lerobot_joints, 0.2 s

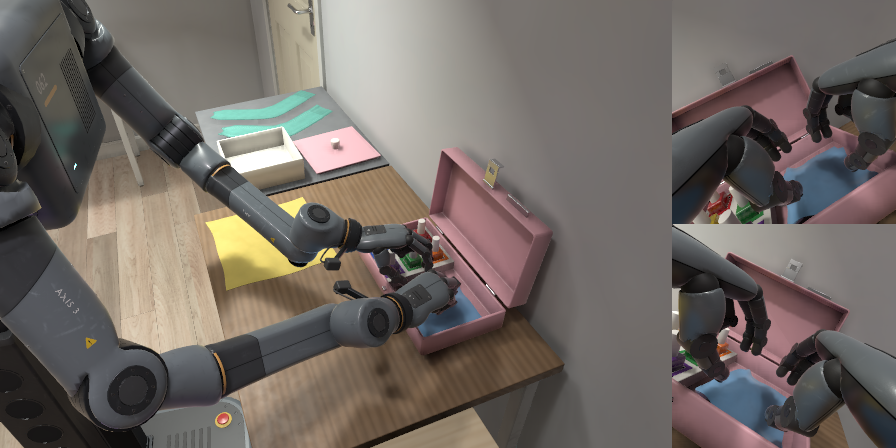R joints 15 24 -38 71 -8 -3 51, 643 -106 83, 39 36 -85, 84 23 49, 37, tips 17 19 123, 26 73 124, 6 73 124, -13 40 66. L joints 24 12 -55 63 -53 -35 110, 631 -35 93, 48 -23 -85, -87 -5 -48, 37, tips 17 -20 124, 26 -73 124, 6 -73 124, -13 -40 67. Torso joints 792. Base. Camera 378 -701 793, 12 77 -63, 98 -19 -5
{"right_j1.pos": 14.7, "right_j2.pos": 24.0, "right_j3.pos": -38.2, "right_j4.pos": 71.0, "right_j5.pos": -7.6, "right_j6.pos": -2.9, "right_j7.pos": 51.3, "right_grip.pos": 39, "right_thumb_x.pos": 16.9, "right_thumb_y.pos": 19.3, "right_thumb_z.pos": 123.4, "right_index_x.pos": 25.9, "right_index_y.pos": 73.0, "right_index_z.pos": 124.4, "right_middle_x.pos": 5.6, "right_middle_y.pos": 73.1, "right_middle_z.pos": 124.4, "right_ring_x.pos": -13.1, "right_ring_y.pos": 40.4, "right_ring_z.pos": 66.3, "left_j1.pos": 23.5, "left_j2.pos": 11.6, "left_j3.pos": -54.6, "left_j4.pos": 62.5, "left_j5.pos": -53.4, "left_j6.pos": -35.0, "left_j7.pos": 109.8, "left_grip.pos": 38, "left_thumb_x.pos": 17.1, "left_thumb_y.pos": -20.1, "left_thumb_z.pos": 123.7, "left_index_x.pos": 25.9, "left_index_y.pos": -73.4, "left_index_z.pos": 124.5, "left_middle_x.pos": 5.6, "left_middle_y.pos": -73.0, "left_middle_z.pos": 124.3, "left_ring_x.pos": -13.1, "left_ring_y.pos": -39.9, "left_ring_z.pos": 67.0, "t1.pos": 791.9, "forward.pos": 0.0, "left.pos": 0.0, "turn_left.pos": 0.0}

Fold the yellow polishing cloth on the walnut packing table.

{"right_j1.pos": 13.9, "right_j2.pos": 27.9, "right_j3.pos": -39.6, "right_j4.pos": 78.6, "right_j5.pos": -6.8, "right_j6.pos": -7.4, "right_j7.pos": 53.5, "right_grip.pos": 38, "right_thumb_x.pos": 16.9, "right_thumb_y.pos": 20.0, "right_thumb_z.pos": 123.3, "right_index_x.pos": 26.0, "right_index_y.pos": 73.5, "right_index_z.pos": 125.0, "right_middle_x.pos": 5.6, "right_middle_y.pos": 73.0, "right_middle_z.pos": 124.4, "right_ring_x.pos": -13.5, "right_ring_y.pos": 40.3, "right_ring_z.pos": 66.4, "left_j1.pos": 20.1, "left_j2.pos": 15.7, "left_j3.pos": -53.6, "left_j4.pos": 75.3, "left_j5.pos": -43.6, "left_j6.pos": -39.5, "left_j7.pos": 97.7, "left_grip.pos": 37, "left_thumb_x.pos": 17.0, "left_thumb_y.pos": -20.8, "left_thumb_z.pos": 123.6, "left_index_x.pos": 26.0, "left_index_y.pos": -73.3, "left_index_z.pos": 124.6, "left_middle_x.pos": 5.6, "left_middle_y.pos": -72.7, "left_middle_z.pos": 124.3, "left_ring_x.pos": -13.3, "left_ring_y.pos": -40.5, "left_ring_z.pos": 66.6, "t1.pos": 792.6, "forward.pos": 0.0, "left.pos": 0.0, "turn_left.pos": 0.0}
